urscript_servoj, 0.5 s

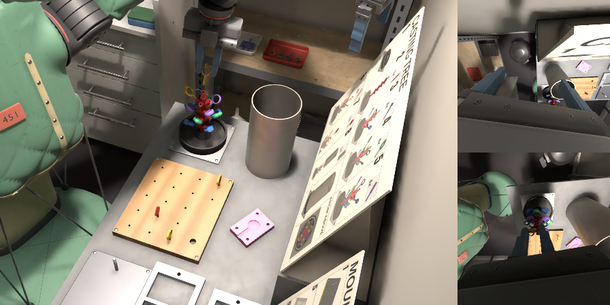R joints 144 -4 -108 105 -36 73 152, 450 265 187, -2 -16 -99, 91 41 -8, 22. L joints 145 53 -124 94 120 -100 34, 721 417 322, 0 0 -100, 0 -100 0, 110. Torso joints 461. Camera 950 -413 899, -35 55 -76, 81 58 5
servoj([2.5198, -0.0730, -1.8923, 1.8300, -0.6353, 1.2678, 2.6455]) # right
rq_move(205) # right
servoj([2.5221, 0.9301, -2.1702, 1.6465, 2.1003, -1.7424, 0.5957]) # left
rq_move(0) # left
set_torso([0.461])

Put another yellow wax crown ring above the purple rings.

servoj([2.5634, -0.1300, -1.9437, 1.8466, -0.6505, 1.1758, 2.8041]) # right
rq_move(207) # right
servoj([2.5216, 0.9282, -2.1698, 1.6464, 2.1005, -1.7417, 0.5969]) # left
